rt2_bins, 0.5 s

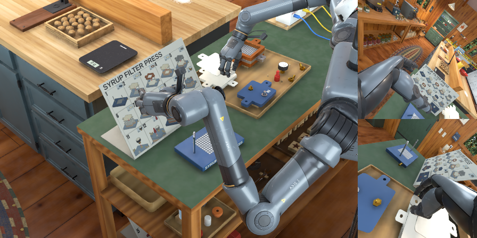R 533 -395 106, 4 -1 -100, 40 92 1, 28, tips 17 26 124, 26 70 125, 6 70 125, -13 37 59. L 576 216 431, 18 -90 -39, -92 -30 26, 96, tips 17 13 122, 29 -106 123, 6 -107 125, -18 -107 121. Base. Camera 111 1253 1294, 28 -71 -65, -94 -35 -3

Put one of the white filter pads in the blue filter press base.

0 139 198 170 135 104 62 220 128 128 128 128 128 128 128 128 128 128 128 128 128 129 128 128 128 128 0 128 128 128 128 128 128 128 128 128 128 128 128 128 128 128
